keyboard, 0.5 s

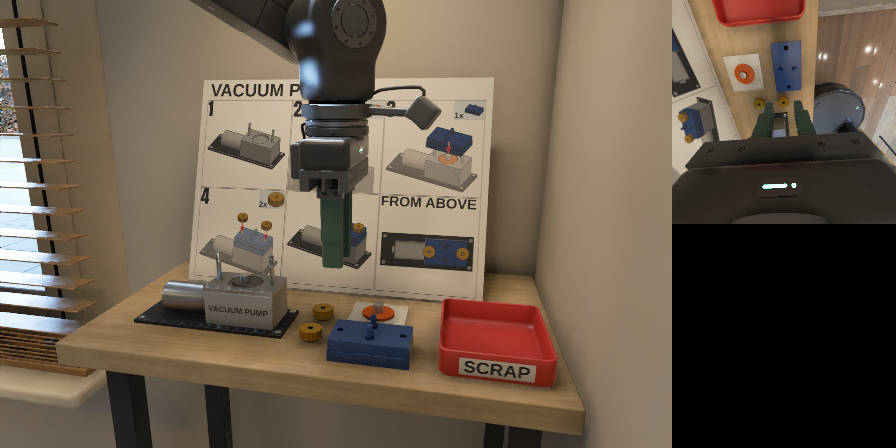R 1 163 504, 0 100 0, -23 0 -97, 28. Camera 273, 0 26 97, 100 0 0

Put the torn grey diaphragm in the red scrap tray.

> a94 r1 w50
